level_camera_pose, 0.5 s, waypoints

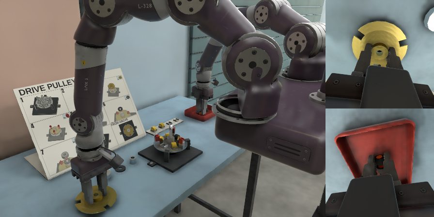R 191 480 1200, 0 100 0, -73 0 68, 19. L -182 476 579, 1 100 0, 68 0 73, 34. Base. Camera 1344, 0 36 93, 100 0 0
R548620550500600500427500568019 L455619395501600500568500573034 B500500500

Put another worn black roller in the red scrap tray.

R548619550500600500427500568029 L455619395501600500568500573000
